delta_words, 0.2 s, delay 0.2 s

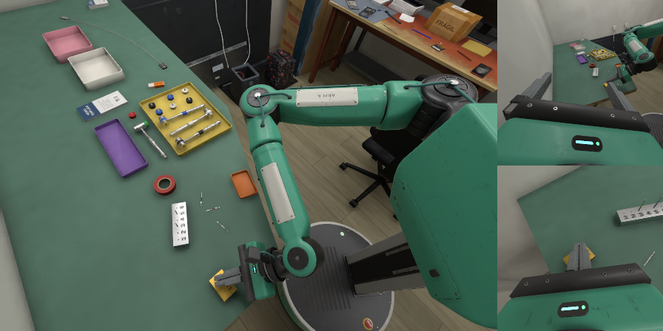R -26 595 57, -80 57 -16, -20 -1 98, 1. L -35 357 -272, -42 13 90, 87 33 36, 110. Camera 1524, 5 84 53, 100 -6 0

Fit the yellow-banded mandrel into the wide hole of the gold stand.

R down 10 away 1 close 1 L right 0 tipaway 0
